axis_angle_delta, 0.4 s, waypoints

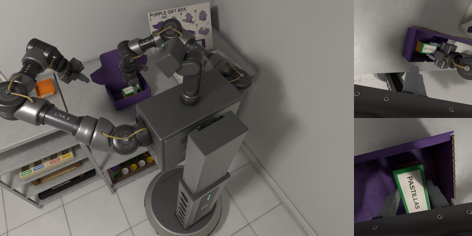R 538 33 56, 0 0 -100, -100 4 0, 55. L 538 258 244, -1 -50 -87, -1 -87 50, 0. Base. Camera -370 346 1091, 47 -33 -82, -54 -84 3

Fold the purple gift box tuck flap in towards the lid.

right position: 0.0 -0.1 -0.4; rotation: 0.38 -0.78 -0.49 0.1; gripper: 6.6
left position: 0.0 0.0 0.0
